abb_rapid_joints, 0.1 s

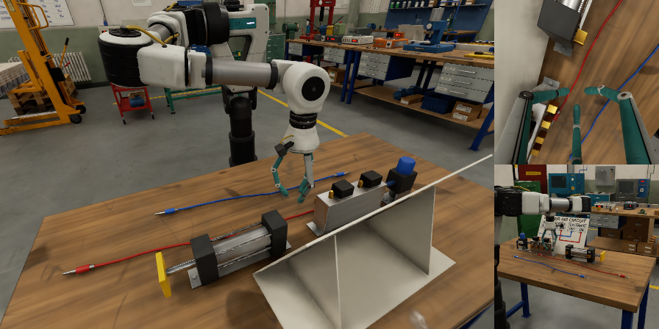R joints 84 28 -98 108 82 -81 -96, 528 -26 80, -1 0 -100, -100 6 1, 36, tips 0 -23 200, 22 13 200, -22 13 200. Torso joints 464. Base. Camera 962 -310 496, -80 27 -53, 35 94 -4
MoveAbsJ [84.1,27.9,-98.1,107.7,81.6,-81.4,-95.8], vmax, fine, tool0;
g_MoveTo 36.2;
Set_thumb [0.0,-23.3,199.8];
Set_index [21.6,12.8,199.8];
Set_middle [-21.6,12.8,199.8];
Set_torso [464.2];
Set_base [0.0,0.0,0.0];

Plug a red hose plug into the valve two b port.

MoveAbsJ [82.4,27.3,-99.7,106.2,79.3,-79.1,-97.2], vmax, fine, tool0;
g_MoveTo 26.9;
Set_thumb [0.0,-22.3,199.8];
Set_index [19.6,11.8,199.8];
Set_middle [-19.6,10.8,199.8];
Set_torso [466.2];
